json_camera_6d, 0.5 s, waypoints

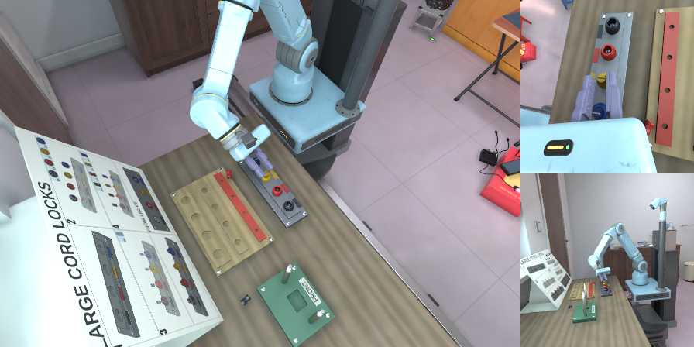R 3 -5 767, 62 76 19, -66 63 -41, 18. Base. Camera 695, 4 -53 -85
{"arm": {"position": [0.003, -0.005, 0.767], "rotation": [0.432, -0.129, -0.892, -0.658, 0.632, -0.410], "gripper": 0.018}, "base": [0.000, 0.000, 0.000]}

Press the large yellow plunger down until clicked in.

{"arm": {"position": [0.015, -0.016, 0.764], "rotation": [0.454, -0.107, -0.885, -0.658, 0.630, -0.413], "gripper": 0.018}, "base": [0.000, 0.000, 0.000]}
